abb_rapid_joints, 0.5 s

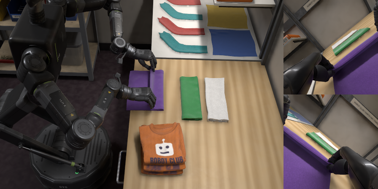R joints 65 45 -90 120 -5 -70 88, 515 -118 833, 47 5 -88, 88 9 47, 0, tips 16 43 125, 22 54 126, 3 48 126, -13 47 122, -28 48 110. L joints 79 43 -106 120 -2 -71 100, 517 113 836, 46 -5 -88, -88 9 -47, 0, tips 16 -42 124, 22 -51 126, 3 -46 125, -13 -47 122, -28 -49 109. Torso joints 249. Base. Camera 514 -1153 2009, -3 68 -74, 100 4 0
T_ROB_R: MoveAbsJ [64.6,44.7,-89.6,119.8,-5.1,-69.7,88.4], vmax, fine, tool0;
T_ROB_R: g_MoveTo 0.0;
T_ROB_R: Set_thumb [15.7,43.0,124.9];
T_ROB_R: Set_index [21.6,53.6,126.2];
T_ROB_R: Set_middle [3.4,48.4,125.9];
T_ROB_R: Set_ring [-12.8,47.2,121.7];
T_ROB_R: Set_little [-28.1,48.5,109.5];
T_ROB_L: MoveAbsJ [79.3,42.5,-106.0,119.5,-2.2,-70.5,99.9], vmax, fine, tool0;
T_ROB_L: g_MoveTo 0.0;
T_ROB_L: Set_thumb [16.3,-42.2,123.7];
T_ROB_L: Set_index [21.6,-51.3,126.0];
T_ROB_L: Set_middle [3.3,-46.1,125.0];
T_ROB_L: Set_ring [-12.9,-47.2,121.9];
T_ROB_L: Set_little [-27.7,-48.8,109.0];
Set_torso [248.8];
Set_base [0.0,0.0,0.0];

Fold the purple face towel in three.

T_ROB_R: MoveAbsJ [65.4,44.1,-89.2,118.5,-3.4,-69.2,87.3], vmax, fine, tool0;
T_ROB_R: Set_thumb [22.0,88.3,95.8];
T_ROB_R: Set_index [18.6,27.0,111.9];
T_ROB_R: Set_middle [6.0,33.9,116.8];
T_ROB_R: Set_ring [-12.8,47.4,121.7];
T_ROB_R: Set_little [-28.0,48.4,109.5];
T_ROB_L: MoveAbsJ [79.2,42.2,-105.6,118.2,-2.5,-69.6,99.8], vmax, fine, tool0;
T_ROB_L: g_MoveTo 0.4;
T_ROB_L: Set_thumb [21.8,-83.4,97.2];
T_ROB_L: Set_index [17.9,-22.5,110.4];
T_ROB_L: Set_middle [5.8,-34.1,117.7];
T_ROB_L: Set_little [-27.6,-48.7,109.0];
Set_base [0.0,-0.1,0.0];
